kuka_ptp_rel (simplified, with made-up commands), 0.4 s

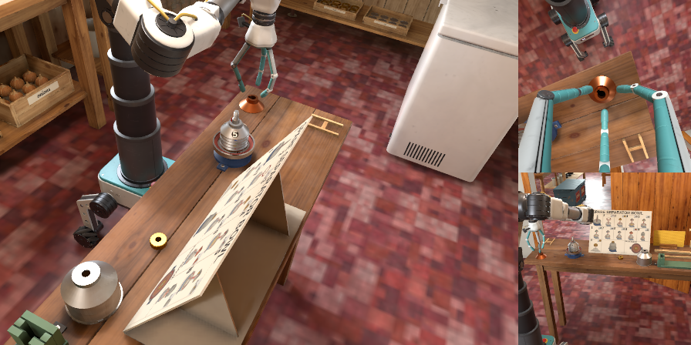R joints 64 25 -87 120 65 -95 58, 420 24 59, 0 -1 -100, 81 58 -1, 55, tips 0 -34 200, 29 17 199, -29 17 199. Torso joints 466. Base. Camera 750 -942 715, -20 69 -70, 92 38 11

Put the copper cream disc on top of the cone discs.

PTP_REL {A1 -0.80, A2 0.73, A3 -2.17, A4 -0.82, A5 -2.37, A6 2.50, A7 -0.61}
GRIP(39.4)
SET_thumb({thumb_x 0.0, thumb_y 6.7, thumb_z 0.0})
SET_index({index_x -5.2, index_y -2.7, index_z 0.0})
SET_middle({middle_x 5.2, middle_y -2.7, middle_z 0.0})
